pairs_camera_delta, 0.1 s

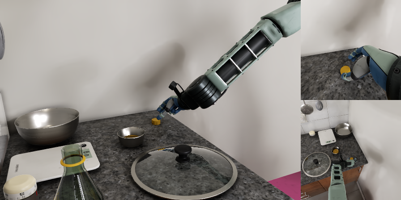R 36 49 997, -69 64 33, 11 -35 93, 47, tips 13 10 105, 20 69 105, 5 70 105, -8 34 55, -18 33 50. Camera 368, -4 -96 -28

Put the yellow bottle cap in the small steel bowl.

position x=-8 y=+15 z=+5 rotation rx=+0.0 ry=+0.0 rz=+0.1 grip=-5 thumb thumb_x=+0 thumb_y=+5 thumb_z=+0 index index_x=+0 index_y=-3 index_z=+0 middle middle_x=+0 middle_y=-3 middle_z=+0 ring ring_x=+0 ring_y=+0 ring_z=-1 little little_x=+1 little_y=+0 little_z=+0
